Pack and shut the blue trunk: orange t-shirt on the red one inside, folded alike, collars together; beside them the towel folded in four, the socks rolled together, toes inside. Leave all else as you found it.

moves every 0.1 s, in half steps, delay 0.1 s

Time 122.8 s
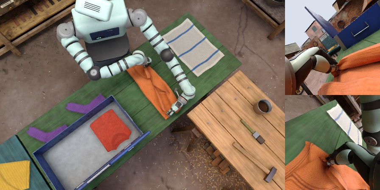C572 R514857419486599490588517545000t513533606i520541605m505542606e432812386 L550860332451579463541559570000t512469605i518458605m503458605e549828426

L495494504
hold
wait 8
R489484496 L493488501
R480470488 L487482497
R477466485 L483480496
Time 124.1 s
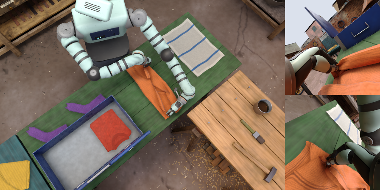C572 R513855419486599490588517545000t513533606i520541605m505542606e432812385 L550859331451579463541559570000t512469605i518458605m503458605e549828426

R477470485 L483482496
R478474487498500501500 L486486496
R482478491 L489488496
R488486495 L492490499
R492494496
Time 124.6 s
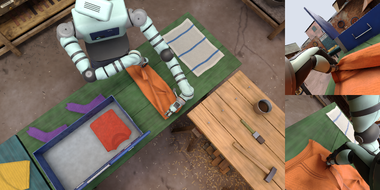C572 R508849415486598489588517545000t513533606i520541605m505542606e427807381 L547856329451579463541559570000t512469605i518458605m503458605e548828426

R497504500 L495500504
R500514503 L498504504
R502522506 L498508504
R504528507 L500512506
R506532508 L501512507
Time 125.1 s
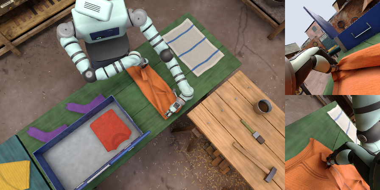C572 R508853415486598489588518545000t513533606i520541605m505542606e427809381 L547858329451579463541559570000t512469605i518458605m503458605e548828425

R508530509 L501510507
R504516507 L498504507
hold
L495496504
hold
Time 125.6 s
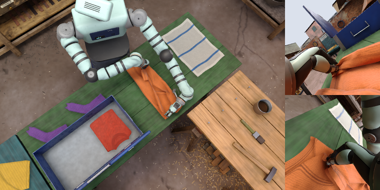C572 R510858416486598489588518545000t513533606i520541605m505542606e428813383 L547861330451579463541559570000t512469605i518458605m503458605e547829425

hold
R501498502 L500496506i498514493m501506497
R504498505t501519493i497492496m499496496 L501496507t502484494i499508497m501501499
R505498506t500502498i499503500m499506499 L502494509t501498498i500493500m500492500
R505498506t500491499i499512500m499513500 L502494509t500508499i500485501m500487500
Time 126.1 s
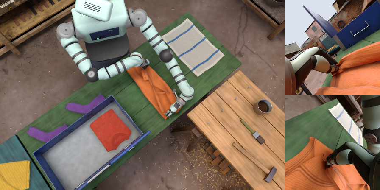C572 R510858417486598489588517545000t512534606i519542606m504543606e429813383 L548861330451579463541559570000t512469605i518458606m503457605e547828425

R506496508t501488498i499516500m500513499 L502496509t500511499i499486499m500486500
R506496508t501487498i498514499 L502496509t500511500i499488499
R505498506t500493500i499506500m500504500 L506494510t500506500i500495499m500496500
R505498506t500498500i499500500m500501500 L512492514t500502500i500499500
R506498508502500496500i500498500m500499500 L514492517
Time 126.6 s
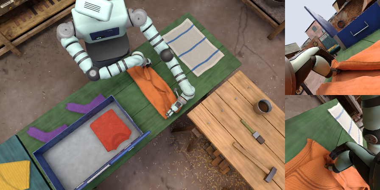C572 R513859418486598489588518545022t513522604i517558605m504557605e431813385 L550861332451579463541559570023t513478604i518442605m503443605e548828426

R511496509503500495500m500499500 L514492517t500499500
R513496510503500495500 L513492515
R513498510503500495500 L514492517
R512498511503500495500 L514492517
R512498511503500495500 L514492517t500497500i500502500
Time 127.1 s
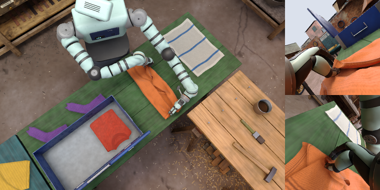C572 R517859420490599492588512545020t513523604i517556605m504556605e433815387 L556860336451579463541559570022t513478604i518443605m503443605e550828427

R513498510503500495500 L515488518503498497500t501491498i500505499m500502499
R512498508505500493500 L515480521506496495500t501487497i500508498m500504499
R512496511505500493500 L515478524508496494500t500503501i500498501m500500501e526498528
R512496511503500495500e505498503 L515478521508496494500i500496501m500499501e524492522
R508490509503502495500 L515478521506496495500
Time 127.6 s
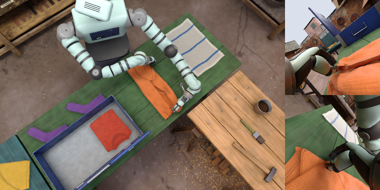C572 R521859423495600496589506546020t513523604i517556605m504556605e434817389 L561857340455582465541554574013t513471603i518447605m503445605e555828433

R504484507505506493500 L516478523506498495500i500498500
R502480506506506492500 L517478520508498494500
R502480506506506492500 L515478521509496495500
R501482507505506493500 L512478527509494495500
R501482507505506493500 L507476533509490492500
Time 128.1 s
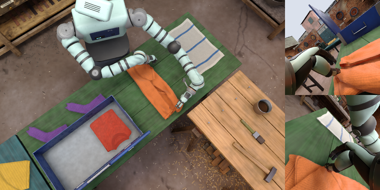C572 R523855425501600501591498541020t513523604i517556605m504556605e434818388 L566852346460587470541546579021t513478605i518444605m503444605e561826440

R502480509506506492500 L506476542511488491500
R501480507505506493500 L507474546512488493500
R497482503502504496500 L507470549514486491500
R491482502499506498500 L508468550515486490500
R488478502498508501500 L508468553515486490500
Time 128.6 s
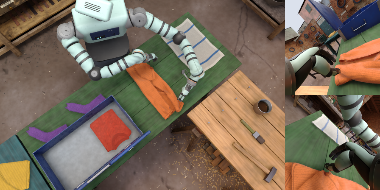C572 R524851426507600505593492536020t513523604i517556605m504556605e432819388 L570846358472593476534533588022t513478605i518444605m503444605e570823455

R487476500498506504500 L508470553515486490500
R486474499498508504500 L508470550515486490500
R484472500498510504500e500492497 L509472545514488491500
R484474500497508503500e501504502 L507476539512490493500
R486474502497508503500e504508505 L504480533510490494500
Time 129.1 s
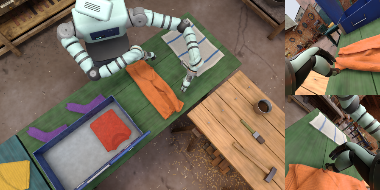C572 R520844426504600502596496529020t513523604i517556605m504556605e432815386 L573839371483598486524518595022t513478605i518444605m503444605e576810470

R486474502498508504500e505508506 L501486520
R487474500498508504500e505506506
R489478499497508503500e504502505
R490482501497506503500e504500505
hold
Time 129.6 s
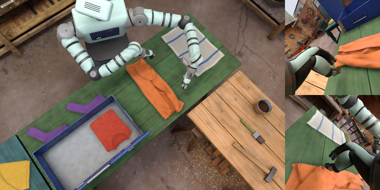C572 R517838425501600500598499521020t513523604i517556605m504556605e432817387 L574837375486598489521514597022t513478605i518444605m503444605e577805474

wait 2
R497496503
hold
L498496501
L501496502
hold
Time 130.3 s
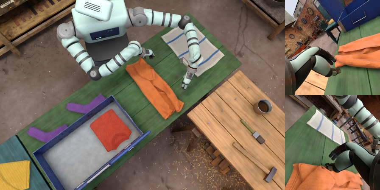C572 R517838425500600500598500521020t513523604i517556605m504556605e433817387 L574837375486598489521514597022t513478605i518444605m503444605e577805473

hold
hold
B498500504
B491501515
B482502531
B473502546
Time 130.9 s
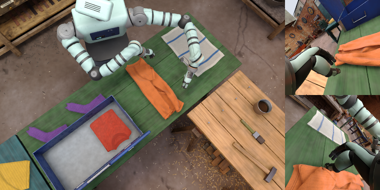C572 R518838428500600500597500523020t513523604i517556605m504556605e434817389 L576838378486598489519513597022t513478605i518444605m503444605e577805478

B466503557
L495494507 B462503564
B461503566
R496498495 B463502563
B467502557
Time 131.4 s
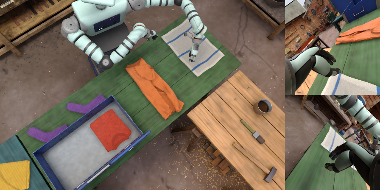C572 R524838466500600499590500543020t513523604i517556605m504556605e451816408 L591837430488598486498514599022t513478605i518444605m503444605e570805526

L496498495502500499500 B474502546
B483502530
B492501514
hold
L499498496
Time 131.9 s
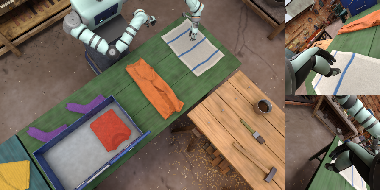C572 R523838491500600499583500556020t513523604i517556605m504556605e459817423 L595837465491598485483514598022t513478605i518444605m503444605e561806556

hold
hold
hold
hold
hold
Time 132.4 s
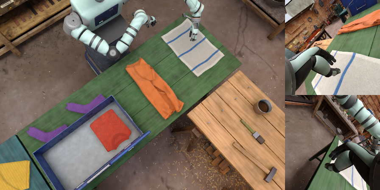C572 R523838490500600500583500556020t513523604i517556605m504556605e459817423 L595837464491598485483513598022t513478605i518444605m503444605e560805557

hold
hold
hold
hold
R494496502502496499500
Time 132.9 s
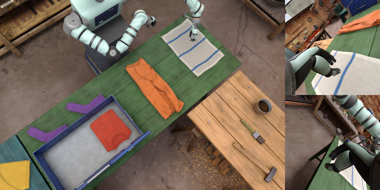C572 R523838490500600500583500556020t513523604i517556605m504556605e459817423 L595838464491598485483513598022t513478605i518444605m503444605e560805557

R491492508506490498500e496500493
R488490510510484497500e494498487
R485486513515478496500e490500485
R479482515518476493500e486500480
R474476519524474491500e485498476
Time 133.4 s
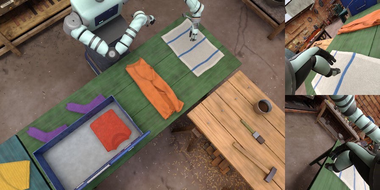C572 R521836492502600507575494565020t513523604i517556605m504556605e458816420 L595838464491598485483513598022t513478605i518444605m503444605e560805557

R473468520529470488500e483498473
R473456520535470486500e478498471
R470446517542474485500e476498468
R469436513548480483500e472498466
R474424506551486480500e468498465
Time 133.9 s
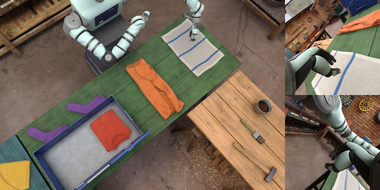C572 R514826498509592537554464576020t513523604i517556605m504556605e452815412 L595838464491598485483513598022t513478605i518444605m503444605e560805557

R481414495554494481500e466496466
R489410481558506482500e464498463
R499408464560518484500e459498464
R511412444556528489500e458498465
R524422425551540496500e455498468
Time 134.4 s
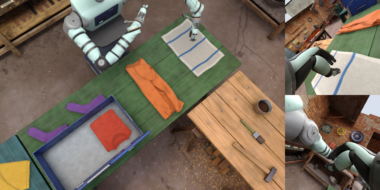C572 R511802496524559577544423546020t513523604i517556605m504556605e442812401 L595838464491598485483513598022t513478605i518444605m503444605e560805557

R532442408545552501500e453500469
R536466394536558509500e452498470
R537496383527564519500e450496471
R528520378517566527500e450492474
R513544379507564536500e451488476
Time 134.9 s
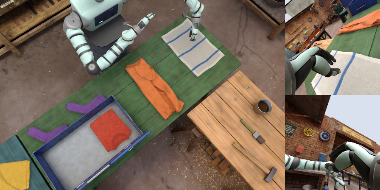C572 R522790469561532573556418490020t513523604i517556605m504556605e429809392 L595838464491598485483513598022t513478605i518444605m503444605e560805557

R497566385497558547500e451484479
R479580395490552553500e452482480
R458586407482544557500e455478483
R442588418479536559500e456476485
R429582431476526559500e458476488
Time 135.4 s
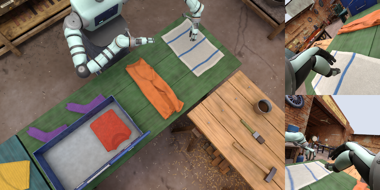C572 R520810438569564535572445459020t513523604i517556605m504556605e415806386 L595838464491598485483513598022t513478605i518444605m503444605e560805557

R420574445476518559500e463478490
R414564457478510558500e467478491
R416552466481504552500e471480493
R422542472483502545500e476482496
R429532481485500541500e482486497
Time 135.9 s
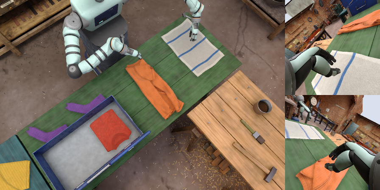C572 R498831422529595510587478455020t513523604i517556605m504556605e404800384 L595838464491598485483513598022t513478605i518444605m503444605e560806557

R439522486489498533500e484488500
R453514490491496526500e489492499
R468508493495496519500e494494500
R482502497498498510500e497498500
hold
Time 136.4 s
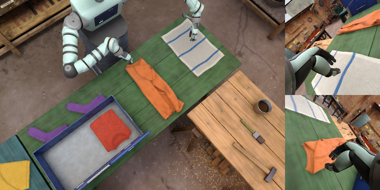C572 R482838418501600501591499458020t513523604i517556605m504556605e400797383 L595838464491598485483513598022t513478605i518444605m503444605e560806557

hold
R498500501t500498500i500502500m500502500 L478496495
R498502501t500493500i500508500m500508500 L457496489t500506500i500494500m500494500
R497504500t500489500i500511500m500511500 L446496485t500510500i500490500m500490500
R497506500t500491500 L442498484
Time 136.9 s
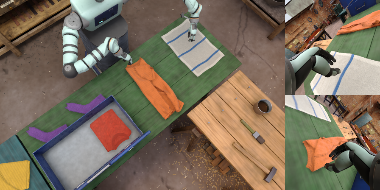C572 R482838418500600500591500458024t513521604i517558605m504558605e399798383 L591838463491598485483513598023t513479605i518443605m503443605e560805558

R497506503 L438498482
R497506503i500501500 L434498480
R498506501 L431500480
R498508501 L427500478
R497508500 L424500475
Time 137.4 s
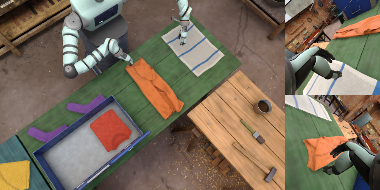C572 R482841418500600500591500458042t513512604i517567605m504567605e399799383 L574838457491599485483513598041t513488605i518434605m503434605e560802559

R497508500 L423502476
R497508500 L420502476
R498508501 L418502474
R498508501 L420504473502500499500
R498508501 L421506475504500499500
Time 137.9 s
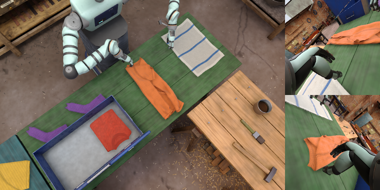C572 R482844418500600500591500458042t513512604i517566605m504567605e399802384 L552840450491599485483513598041t513488605i518434605m503434605e562805553

R497508500 L421508475506500498500
R497508500 L421510475507500496500
R497508500 L424510475507502496500
R497508503 L428512477507502496500
R497506503 L432516478507500496500
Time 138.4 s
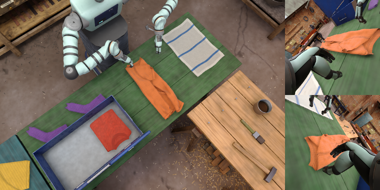C572 R482847417500600500591500458042t513512604i517566605m504567605e399804384 L531843443495599491484508598041t513488605i518434605m503434605e564813536

R498506501 L435516479506500495500e487532425
R498506501 L439516480506500495500
R498506501 L443514482507500496500
R498504501 L450512484506500498500
R500502503 L457512486503500497500
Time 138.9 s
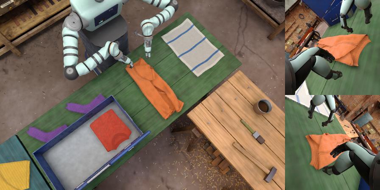C572 R481850417500600500591500458042t513512604i517566605m504567605e399806384 L514848437499600498484502599041t513488605i518434605m503434605e560819516

R500500503 L476506494502500499500
L492498499
hold
L500498503
hold
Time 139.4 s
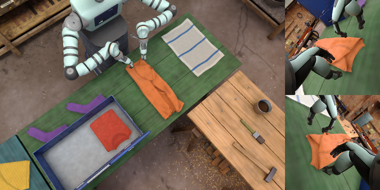C572 R481850418500600500591500458042t513512604i517566605m504567605e399807384 L508850435500600500484500599041t513488605i518434605m503434605e558821509

hold
hold
L501498502
hold
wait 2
R503506500 L497506500
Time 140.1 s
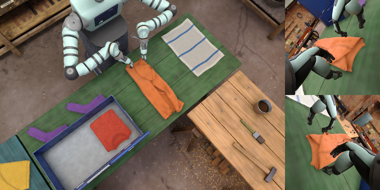C572 R481850418500600500591500458042t513512604i517566605m504567605e399807384 L509850435500600500484500599041t513488605i518434605m503434605e558821509

R506516498 L496516495
R507522496 L495522494
R507524496 L496524495
R506526498500502500500 L496526495
R504528499 L497528497
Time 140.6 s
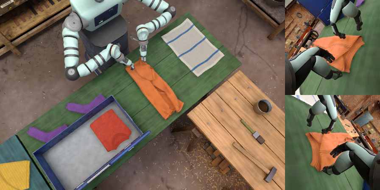C572 R483855416500600500591500458042t513512604i517566605m504567605e399811385 L508855434500600500484500599041t513488605i518434605m503434605e557825509

R503528500 L497528500
R498528501 L498528501
R498524501 L498524501
R498518501 L498518501
R498510501 L498510501
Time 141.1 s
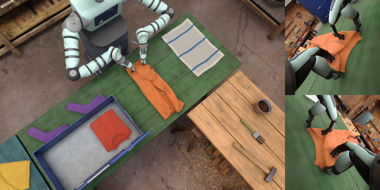C572 R484864416500600500591500458042t513512604i517566605m504567605e399816386 L508864433500600500484500599041t513488605i518434605m503434605e554830511

hold
hold
hold
Rt500505500i500495500m500496500 Lt500493499i500505500m500504500
hold
Rt500505500m500496500 Lm500504501
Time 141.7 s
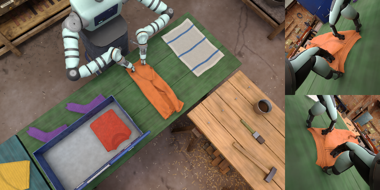C572 R484865416501600500591499457040t513513604i517566605m504566605e399817387 L508865433500600499484501599040t513487605i517434605m503434605e554831512

Rt500504500i500496500m500496500 Lt500496500i500505500m500504500
Rt500504500i500496500m500496500 Lm500504500
Ri500495500m500496500 Lt500497500i500504500m500505500
Rt499503500m500496500 Lt500497500i500505500
Rt499503500i500495500m500496500 Lt500497500m500504500
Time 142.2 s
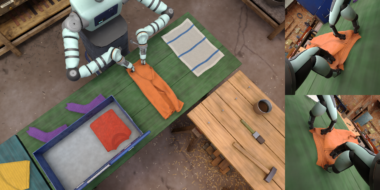C572 R484865416501600500591499458030t513519604i517562605m504561605e399817387 L508865433500600499484501599028t513480604i517439605m503439605e554831511

Rt500504500i500495500m500496500 Lt500497500i500505500m500505500
Rt500504500m500496500 Lt500497500i500505500
Rt500504500i500495500m500496500 Lt500497500i500505500m500504500
Rt500504500i500494500m500496500 Lt500497500i500506500m500505500
Ri500494500m500496500 Lt500497500i500506500
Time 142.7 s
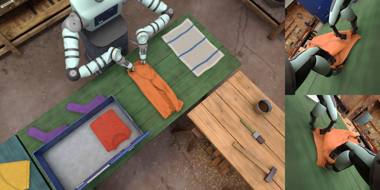C572 R484865416501600500591499458021t513524604i518558606m504557605e399817387 L508865433500600499484501599019t513476604i518443606m503444605e554831511

Rt500504500i500493499m500496500 Lt499496500i500507499m500505500
Rt500504500i500498499m500495500 Li500502499m500505500
Rt500504500 Lt500496500m500505500
Rt500504500m500495500 Lt500496500m500505500
Rt499504500m500495500 Lt500496500m500501500
